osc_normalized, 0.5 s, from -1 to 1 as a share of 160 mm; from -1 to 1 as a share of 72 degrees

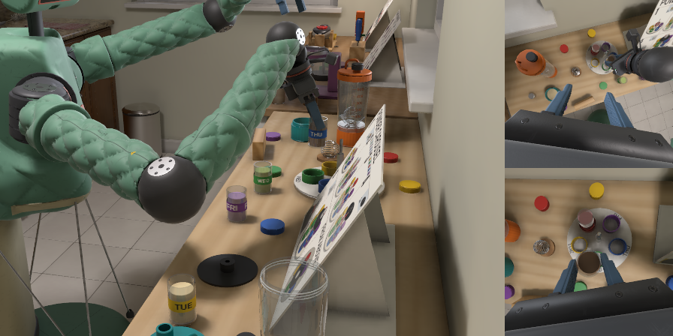R 729 -359 161, 39 -4 -92, -11 -99 0, 43. L 712 -170 404, 25 -33 -91, -80 -61 0, 61. Camera 306 -1674 575, 18 91 -36, 98 -20 0

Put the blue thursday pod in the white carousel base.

[0.037, -0.444, -0.141, -0.003, -0.003, -0.029, 0.40, 0.000, 0.001, 0.000, 0.000, 0.000, 0.000, -0.10]
